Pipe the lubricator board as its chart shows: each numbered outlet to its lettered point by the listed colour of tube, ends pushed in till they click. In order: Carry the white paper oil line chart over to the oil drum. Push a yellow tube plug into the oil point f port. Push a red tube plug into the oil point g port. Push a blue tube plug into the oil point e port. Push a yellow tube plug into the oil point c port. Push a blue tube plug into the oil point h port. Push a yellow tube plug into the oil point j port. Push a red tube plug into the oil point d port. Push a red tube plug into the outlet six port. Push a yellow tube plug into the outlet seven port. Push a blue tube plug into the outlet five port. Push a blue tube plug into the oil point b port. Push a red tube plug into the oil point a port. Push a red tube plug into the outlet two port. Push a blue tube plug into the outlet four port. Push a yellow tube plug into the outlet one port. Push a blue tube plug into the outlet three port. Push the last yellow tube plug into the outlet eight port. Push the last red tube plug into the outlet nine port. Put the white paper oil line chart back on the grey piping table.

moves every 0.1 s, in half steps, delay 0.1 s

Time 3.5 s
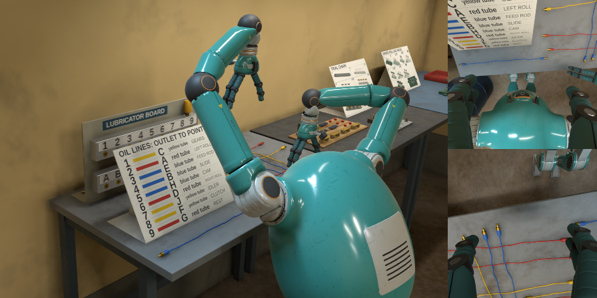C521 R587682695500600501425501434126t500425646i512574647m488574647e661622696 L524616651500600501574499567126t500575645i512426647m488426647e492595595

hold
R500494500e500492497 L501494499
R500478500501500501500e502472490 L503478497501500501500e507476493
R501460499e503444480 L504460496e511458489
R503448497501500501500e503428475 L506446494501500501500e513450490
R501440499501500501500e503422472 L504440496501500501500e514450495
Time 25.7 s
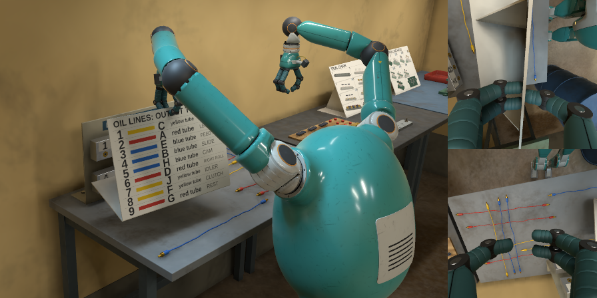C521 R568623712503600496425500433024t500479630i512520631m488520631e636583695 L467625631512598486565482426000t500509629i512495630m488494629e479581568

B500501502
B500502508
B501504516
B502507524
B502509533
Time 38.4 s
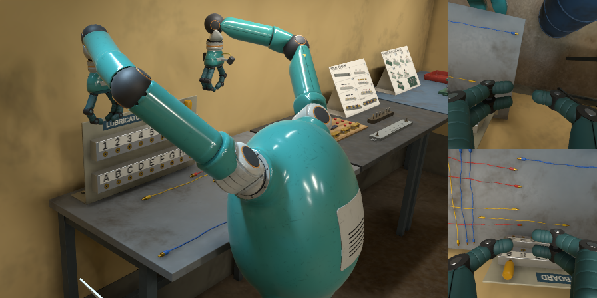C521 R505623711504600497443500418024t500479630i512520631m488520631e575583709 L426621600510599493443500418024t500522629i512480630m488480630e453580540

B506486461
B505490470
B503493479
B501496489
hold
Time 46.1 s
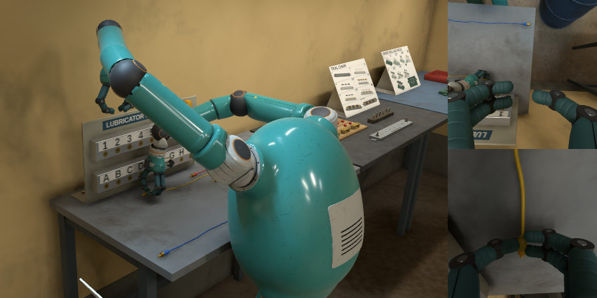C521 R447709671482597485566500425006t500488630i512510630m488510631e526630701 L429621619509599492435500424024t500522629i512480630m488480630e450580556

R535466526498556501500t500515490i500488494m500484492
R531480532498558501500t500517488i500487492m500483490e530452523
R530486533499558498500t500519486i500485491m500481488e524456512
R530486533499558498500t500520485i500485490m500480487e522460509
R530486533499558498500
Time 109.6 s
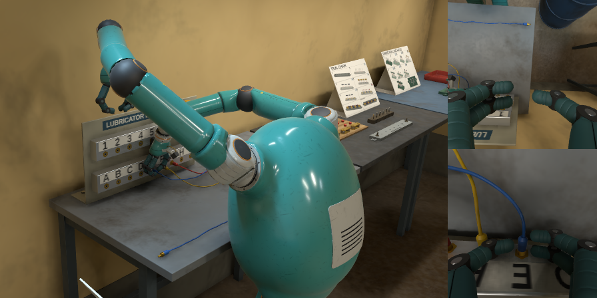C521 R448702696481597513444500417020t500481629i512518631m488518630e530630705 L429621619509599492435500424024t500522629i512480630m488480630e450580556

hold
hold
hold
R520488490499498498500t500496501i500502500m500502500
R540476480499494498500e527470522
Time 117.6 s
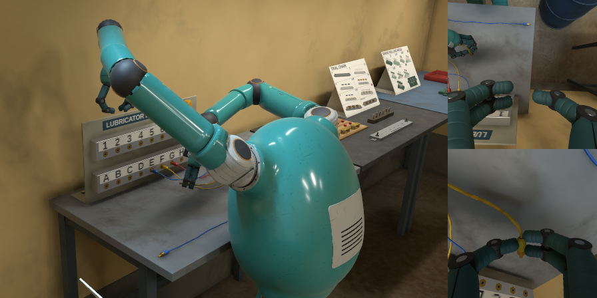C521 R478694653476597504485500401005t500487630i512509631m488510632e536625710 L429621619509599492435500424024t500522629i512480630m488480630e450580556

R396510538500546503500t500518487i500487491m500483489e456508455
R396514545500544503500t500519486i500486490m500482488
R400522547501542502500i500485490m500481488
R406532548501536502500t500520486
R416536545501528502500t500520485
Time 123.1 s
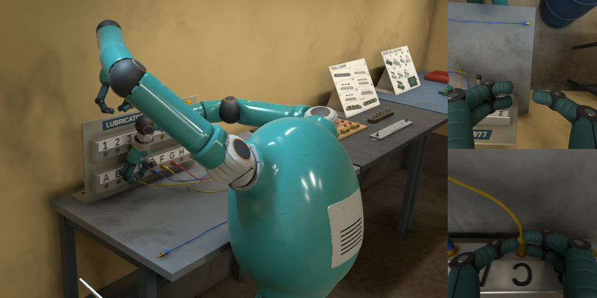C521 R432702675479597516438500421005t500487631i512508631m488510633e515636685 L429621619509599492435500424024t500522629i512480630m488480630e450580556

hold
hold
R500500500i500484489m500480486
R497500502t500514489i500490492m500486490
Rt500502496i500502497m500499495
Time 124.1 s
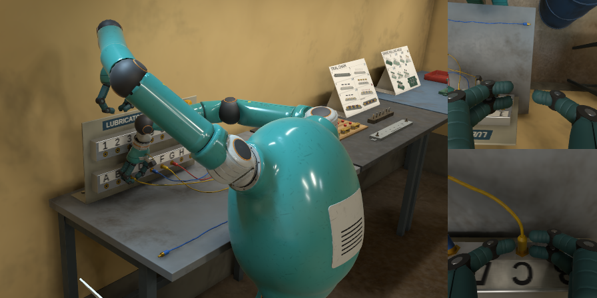C521 R431702676480597516438500421021t500480630i512518631m488518630e515636684 L429621619509599492435500424024t500522629i512480630m488480630e450580556

R500500500t500501500i500499500
E499501
E484508
E455521
E422536
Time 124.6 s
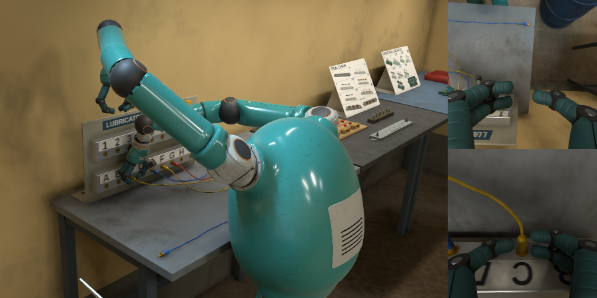C521 R431702676480597516438500421020t500481630i512518630m488518630e515636684 L429621619509599492435500424024t500522629i512480630m488480630e450580556

E398547
E392550
E406544
E437529
hold
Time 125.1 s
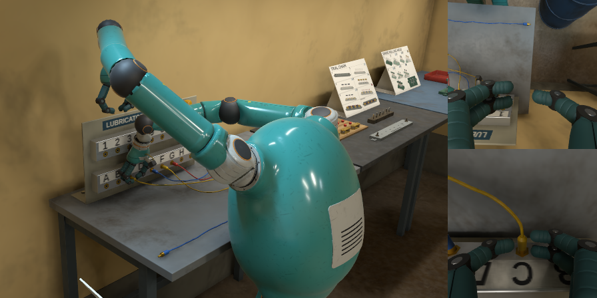C521 R431702676480597516438500421020t500481630i512518630m488518630e515636684 L429621619509599492435500424024t500522629i512480630m488480630e450580556

hold
hold
hold
hold
hold
R515480486t500498500i500502500m500502500
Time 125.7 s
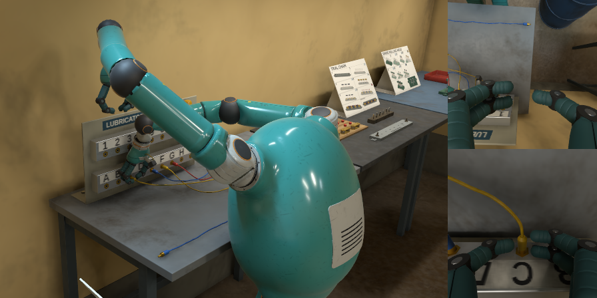C521 R431702676480597516438500421020t500481630i512518630m488518630e515636684 L429621619509599492435500424024t500522629i512480630m488480630e450580556

R531458474
R537428470
R534406471
R524390478499502497500e511432506
R515386486e508430494
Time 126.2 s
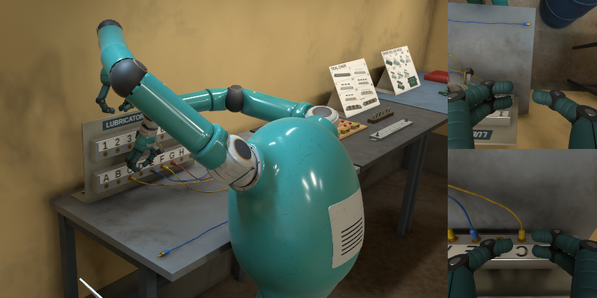C521 R439684669479596516438500421024t500479630i512520631m488520630e519627690 L429621619509599492435500424024t500522629i512480630m488480630e450580556

R509384492
R506384502500502500500
R509386518
R516392535501502498500
R526406557501504498500
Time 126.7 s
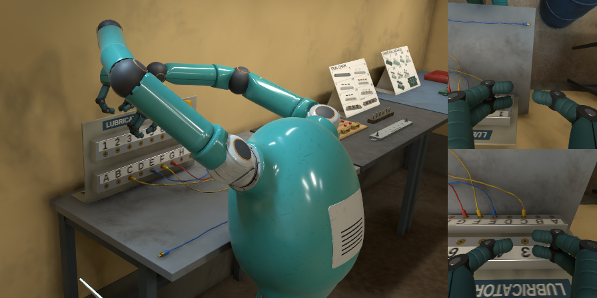C521 R442652670480597516437500422024t500479630i512520631m488520630e522610688 L429621619509599492435500424024t500522629i512480630m488480630e450580556

R537424575e540462534
R543442587500504500500e549468545
R549454596e551478550
R550466600499504497500e553492551
R551474603e554496549
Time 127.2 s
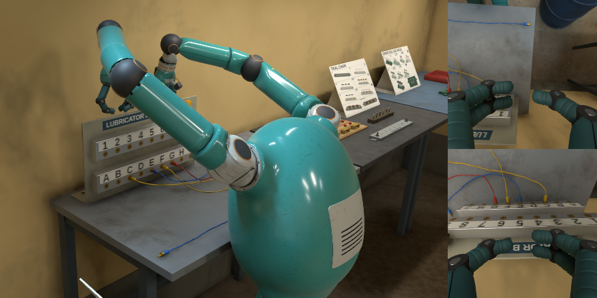C521 R453635692481597516435500424024t500479630i512520631m488520630e533600698 L429621619509599492435500424024t500522629i512480630m488480630e450580556

R553486603500504500500e556500549
R553490603e555502545
R553492603500504500500e549504539
R553498603501504498500e548508534
R552504605e545510531
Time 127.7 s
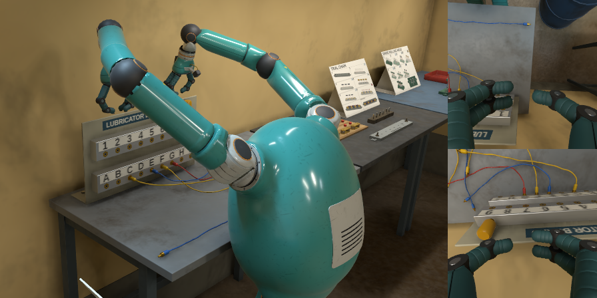C521 R468631721481597516432499426024t500479630i512520631m488520630e548601710 L429621619509599492435500424024t500522629i512480630m488480630e450580555

R552504605500502500500e544508527
R552510605500504500500
R551514603502504501500
R551522603503504499500
R550528600
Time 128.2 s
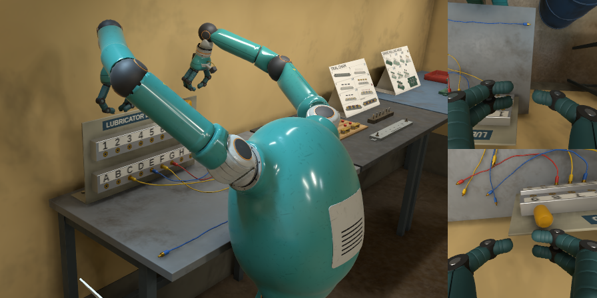C521 R483634749482597517430500428024t500479630i512520631m488520630e559604718 L429621619509599492435500424024t500522629i512480630m488480630e450580556

R547542595500504500500
R547554591
R540570580500504500500
R535586568e522536517
R523602545
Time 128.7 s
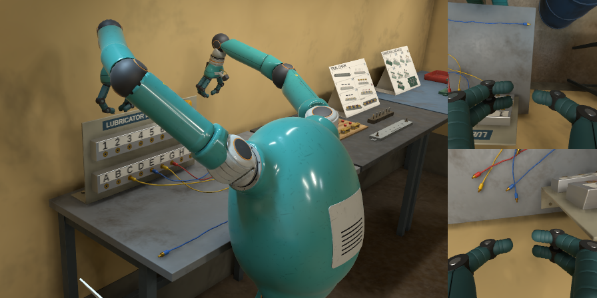C521 R495649773483597517428499431024t500479630i512520631m488520630e564612722 L429621619509599492435500424024t500522629i512480630m488480630e450580556

R513610525502502501500
R505612510
R502616501500502500500
R501618498
R501618498e505548504
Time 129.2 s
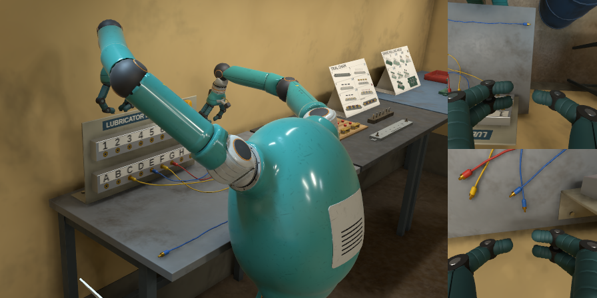C521 R498683779484597518427500432024t500479630i512520631m488520630e570629727 L429621619509599492435500424024t500522629i512480630m488480630e450580556

R499616497e497546501
R499608497
R503570499500502500500
R500520500
hold
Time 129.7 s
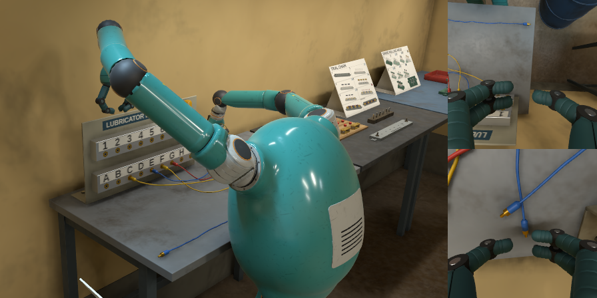C521 R498705779484597518426500433024t500479630i512520631m488520630e569638727 L429621619509599492435500424024t500522629i512480630m488480630e450580556

hold
R495532503500494500500
R492560504500488500500
R493558502
R497536501
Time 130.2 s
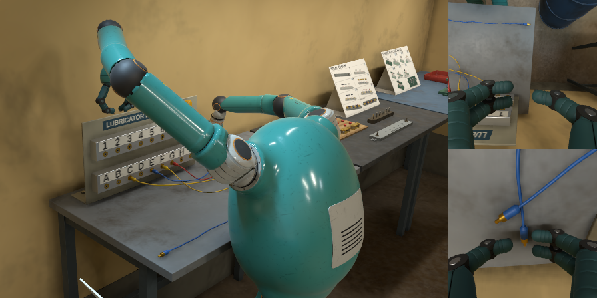C521 R497713779483597517430500429024t500479630i512520631m488520630e567642726 L429621619509599492435500424024t500522629i512480630m488480630e450580556

R498522499500498500500
R502516501
R500510500
hold
Ri500501502
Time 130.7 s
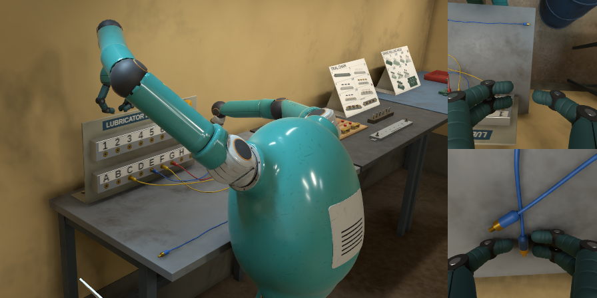C521 R497717779483597517430500428024t500479630i512519629m488520630e565646725 L429621618509599492435500424024t500522629i512480630m488480630e450580556

hold
Rt500505500i500498502m500496500
R503506499i500497502m500495500
R504506499t500505500i500497502
Rt500503500i500497502m500495500
Rt500503500i500497502m500495500
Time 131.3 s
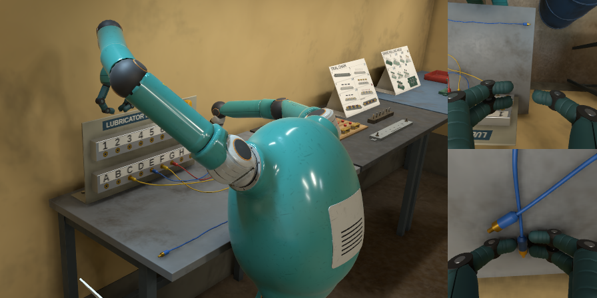C521 R497717779483597517430500428015t500484630i512516629m488516630e566646726 L429621618509599492435500424024t500522629i512480630m488480630e450580556

Rt500503500i500497502m500495500
Rt500503500i500497502m500495500
Rt500499500i500497502m500498500
Ri500497502m500501500
Rt500503497i500499500m500497498
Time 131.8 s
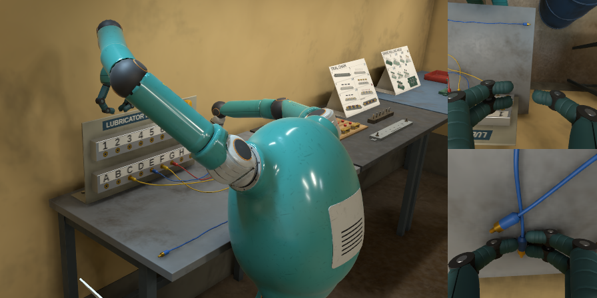C521 R497717778482597517430500428009t500485630i512511629m488511631e566645726 L429621618509599492435500424024t500522629i512480630m488480630e450580556

Rt500512493i500495497m500491495
Rt500518488i500490494m500486492
Rt500518487i500487493m500484490
hold
Ri500486493m500483490
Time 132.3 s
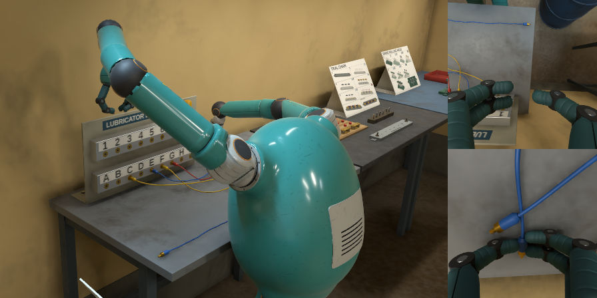C521 R497717779483597517430500428006t500488629i512511629m488511630e566646726 L429621618509599492435500424024t500522629i512480630m488480630e450580556

Rt500518488
hold
hold
hold
hold
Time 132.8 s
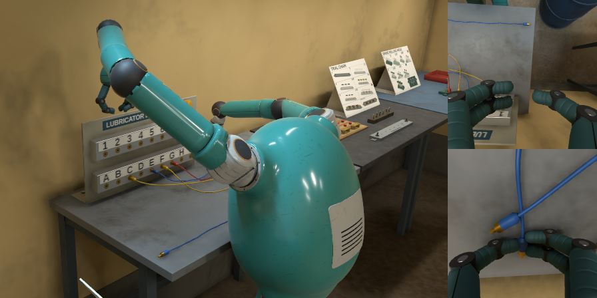C521 R497717779483597517430500428006t500488629i512511629m488511631e566645726 L429621618509599492435500424024t500522629i512480630m488480630e450580556

hold
hold
hold
R505486504
R510462507
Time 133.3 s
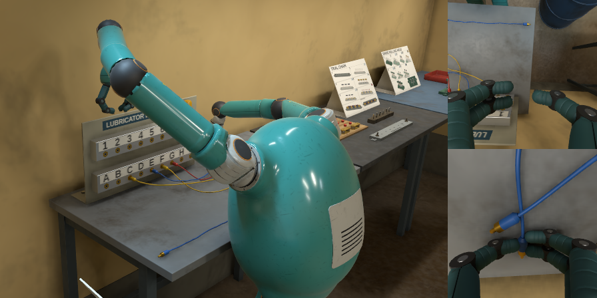C521 R497717779483597517430500428006t500488629i512511629m488511631e566645726 L429621618509599492435500424024t500522629i512480630m488480630e450580556

R519434519m500483490
R535422530t500514490i500489494m500486492e524456510
R544424539t500513491i500490495m500486493
R550432546
R554432542
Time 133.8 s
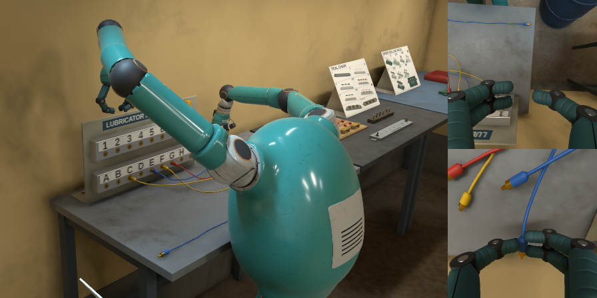C521 R505699786483597517430500428005t500489629i512511630m488511631e572637728 L429621618509599492435500424024t500522629i512480630m488480630e450580556

R555430537499500497500
R554426528497500497500
R555424520497500497500
R555422511497498495500
R554422507496498494500
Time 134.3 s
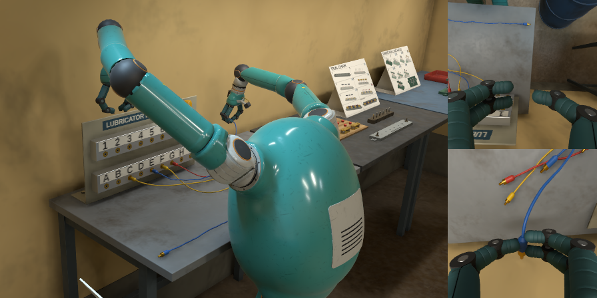C521 R521679794484598515431500428005t500488629i512511630m488511631e578628729 L429621619509599492435500424024t500522629i512480630m488480630e450580556

R555420505494498494500
R554418501494498492500e507456492
R552418496496498492500e509454492
R552418496496498494500e503458490
R552418494494498494500e493460489
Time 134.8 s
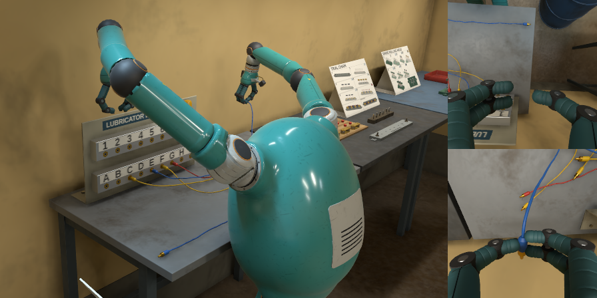C521 R537654793489599510433500426005t500488629i512511630m488511631e582615727 L429621619509599492435500424024t500522629i512480630m488480630e450580556

R547426492494498492500t500515490i500489494m500485492
R527456494t500517488i500487492m500484490
R509484499t500518486i500486491m500482489
Rt500518487i500486492m500483490
Rt500515490i500489494m500486492
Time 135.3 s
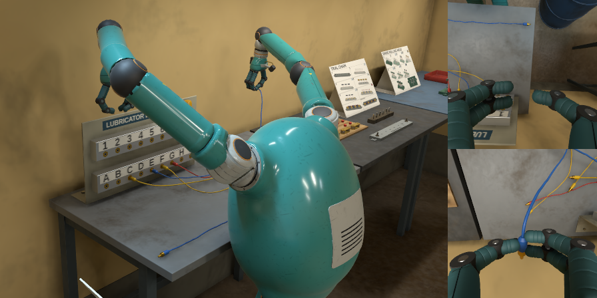C521 R544644792492599507433500425005t500489629i512511630m488510631e581610725 L429621619509599492435500424024t500522629i512480630m488480630e450580556

Rt500514490
hold
hold
hold
hold
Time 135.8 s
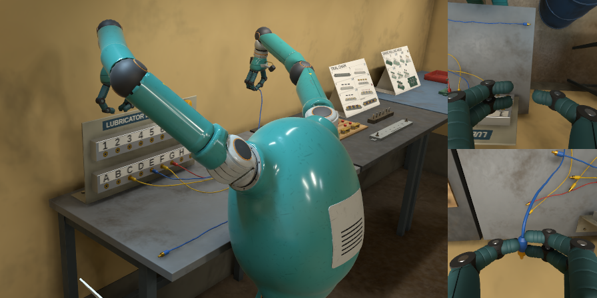C521 R544644792492599507433500425005t500488630i512511630m488510631e580610725 L429621619509599492435500424024t500522629i512480630m488480630e450580556

hold
hold
hold
hold
hold
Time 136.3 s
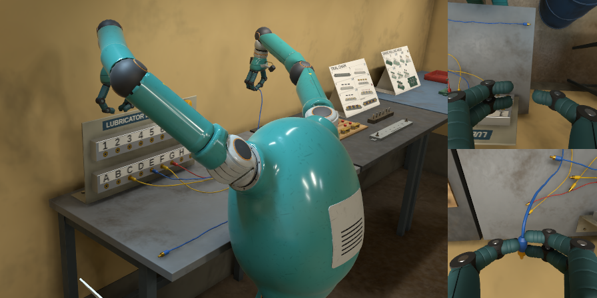C521 R544644792492599507433500425005t500488630i512511630m488510631e580610725 L429621619509599492435500424024t500522629i512480630m488480630e450580556

hold
hold
R506500502
R535504509509506497500
R566506517520514496500
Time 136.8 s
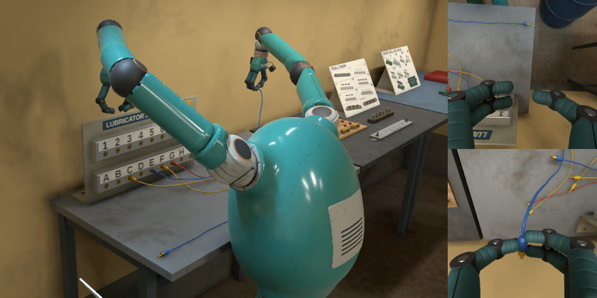C521 R545644793493599508433501426005t500488630i512511630m488510631e581610725 L429621619509599492435500424024t500522629i512480630m488480630e450580556

R582506520525516495500t500515490m500485492
R584508521525516493500t500514490m500486492
R581508522523516493500
R579508523523518493500
R581508524523518493500
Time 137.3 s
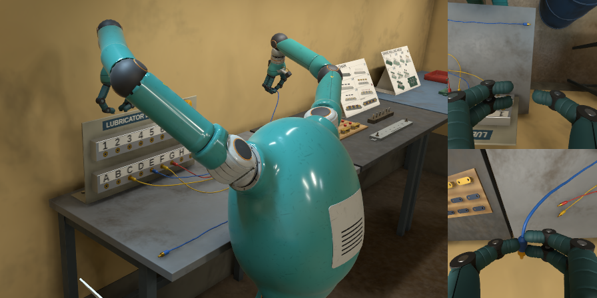C521 R569646800504594533422524442005t500488630i512511630m488510631e610612723 L429621619509599492435500424024t500522629i512480630m488480630e450580556

R577506521521518492500
R549502511514510494500
hold
hold
R499500502
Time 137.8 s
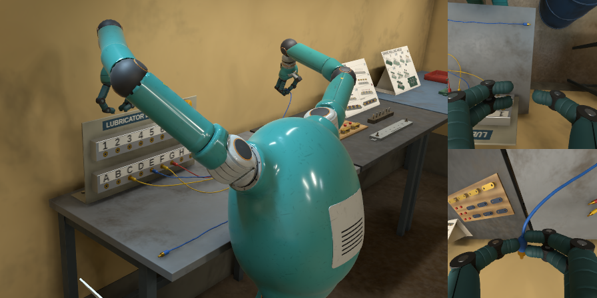C521 R580646803511590543419533452005t500488630i512511630m488510631e618612720 L429621619509599492435500424024t500522629i512480630m488480630e450580556

hold
R500500500
hold
hold
hold
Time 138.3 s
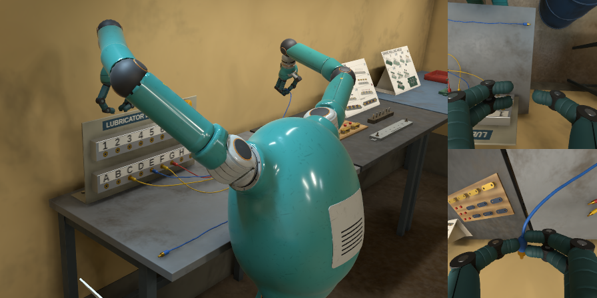C521 R580646803511590543419533451005t500488630i512511630m488510631e618612720 L429621619509599492435500424024t500522629i512480630m488480630e450580556

R500464494504500508500
R499428485508500513500
R500412481510498514500
R497416482508496513500
R499416485508498515500
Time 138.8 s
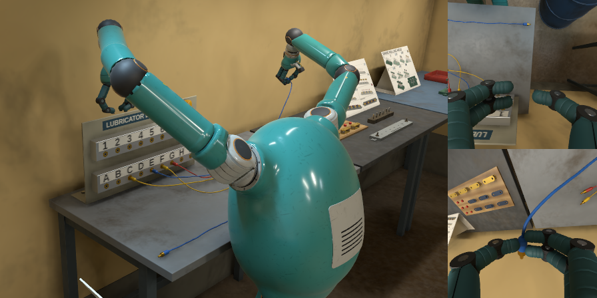C521 R580629799501587549417528452005t500488630i512511630m488510631e621609717 L429621618509599492435500424024t500522629i512480630m488480630e450580556

R499416485510498516500
R499414485510496514500
R497414482510496514500e498480493
R497416484510498514500e496480494
R499416483510498514500e492482498
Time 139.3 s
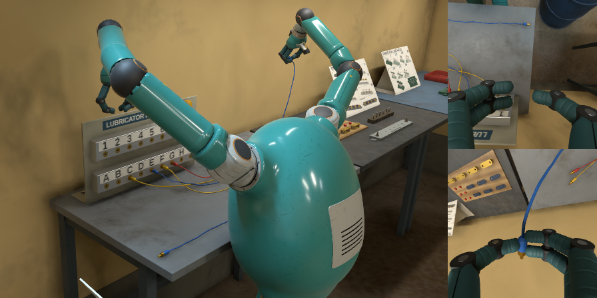C521 R579608795489582556415521452005t500488630i512511630m488510631e622605716 L429621619509599492435500424024t500522629i512480630m488480630e450580556

R497414484510496514500
R497416484508496513500
R497416484510496514500
R497414482510496514500
R499414483511496512500
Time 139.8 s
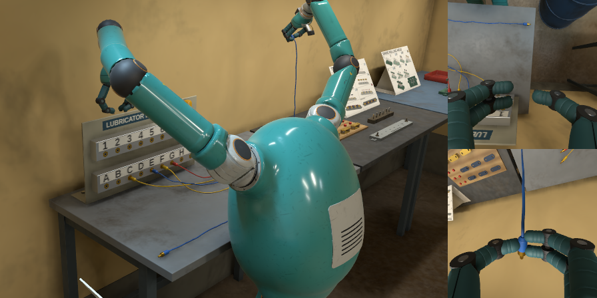C521 R578585791476574562414514451005t500488630i512511630m488510631e618600715 L429621619509599492435500424024t500522629i512480630m488480630e450580556

R499420485511496512500
R499452489
R499484497503500503500
hold
hold
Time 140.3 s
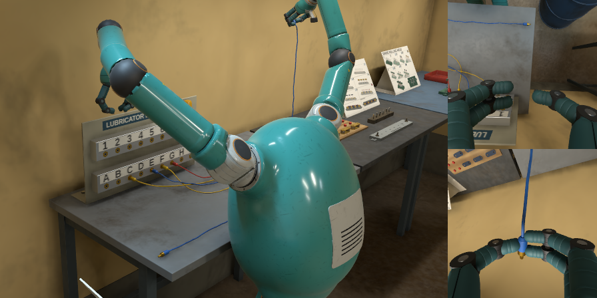C521 R577572788469569566414510449005t500488630i512511630m488510631e613594715 L429621619509599492435500424024t500522629i512480630m488480630e450580556

hold
hold
hold
hold
hold
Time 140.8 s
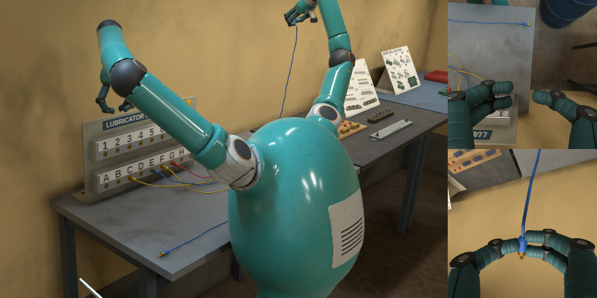C521 R577571788469569566414510449005t500488630i512511630m488510631e613595715 L429621619509599492435500424024t500522629i512480630m488480630e450580556

hold
hold
hold
hold
hold
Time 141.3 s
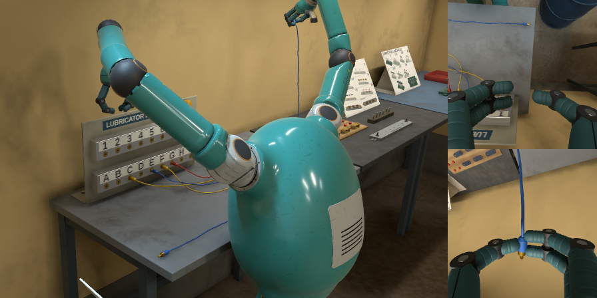C521 R577572788469569566414510449005t500488630i512511630m488510631e613595715 L429621619509599492435500424024t500522629i512480630m488480630e450580556

hold
hold
hold
hold
hold
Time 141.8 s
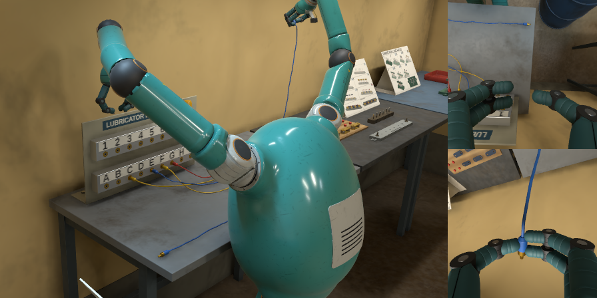C521 R577572788469569566414510449005t500488630i512511630m488510631e613595715 L429621619509599492435500424024t500522629i512480630m488480630e450580556

R473500466501494504500
R445502430501488509500e533516496
R436504417501488511500t500515489m500485491e533514494
R436502417500488513500t500517488i500487492m500484490
R434504418499486510500t500519486i500486491m500482489
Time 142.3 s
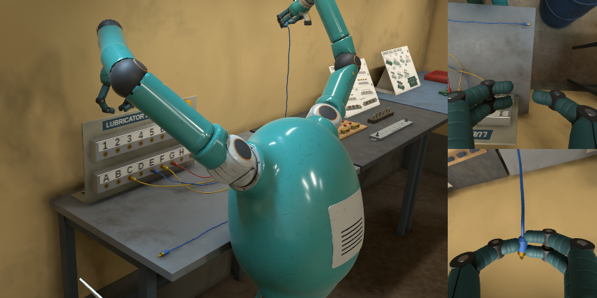C521 R566571774461565565418506444005t500488630i512511630m488510631e619597714 L429621619509599492435500424024t500522629i512480630m488480630e450580556

R435504420499486510500i500485491
R436502419499486510500
R436500419499486508500
R436500419499488508500
R438502419499488508500i500486491e489492501
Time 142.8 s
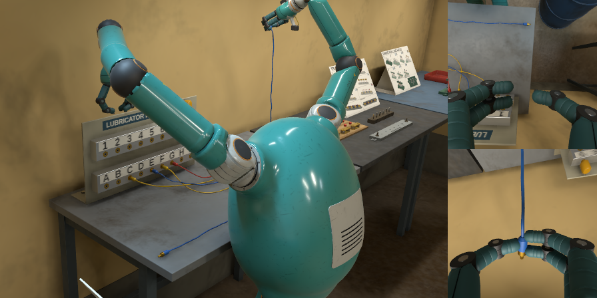C521 R548571752448561560425500434005t500489630i512510630m488510631e620598714 L429621619509599492435500424024t500522629i512480630m488480630e450580556

R438502419499488508500e485486500
R438500419499488508500i500485490
R438500417498488506500i500486491
R438502419498490506500t500517488i500487492m500484490
R438502419498490506500t500514490i500489494m500486492
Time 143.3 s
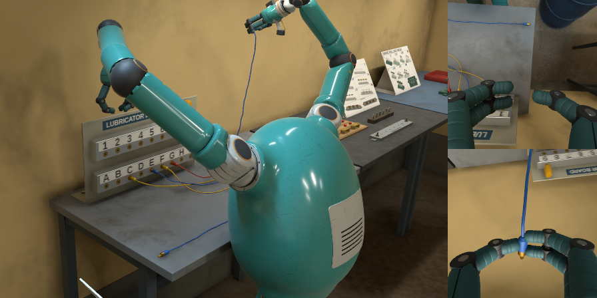C521 R531572730438557554432495427005t500489630i512510630m488510631e614595715 L429621619509599492435500424024t500522629i512480630m488480630e450580556

R438500419501490504500
R440500420501492504500e451470495
R438500417499492504500
R438500417499492504500
R440500420499492504500
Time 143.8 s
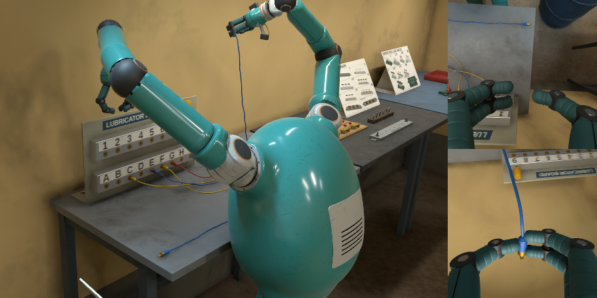C521 R513572707432554549438492422005t500488630i512510630m488510631e600588714 L429621619509599492435500424024t500522629i512480630m488480630e450580556

R440500420499492502500
R440500418499494502500
R439502415497494501500e430466469
R438502417497494501500e434468464
R438502417499494502500e433470460
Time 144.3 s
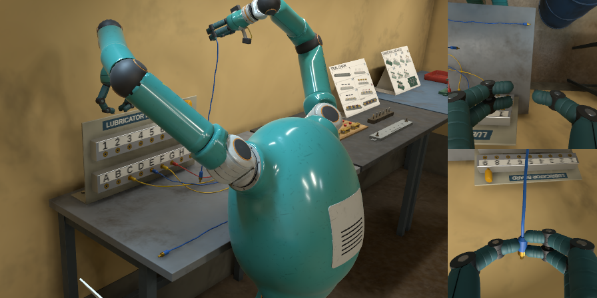C521 R496572685428554544443490419005t500488630i512510630m488510631e581580709 L429621619509599492435500424024t500522629i512480630m488480630e450580556

R438506417497494501500
R443502417497494501500
R442510420498494499500
R442514420498494499500
R440518420496494499500
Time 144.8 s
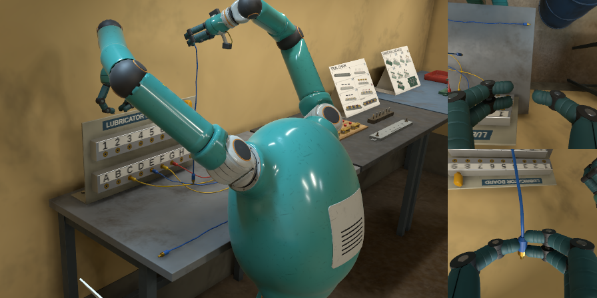C521 R479573662426554539447488416005t500488630i512510630m488510631e562573697 L429621619509599492435500424024t500522629i512480630m488480630e449580556

R442524418494494498500e444490444
R447532422492496498500
R456550433490496493500
R465572451487496487500
R485586481486498485500
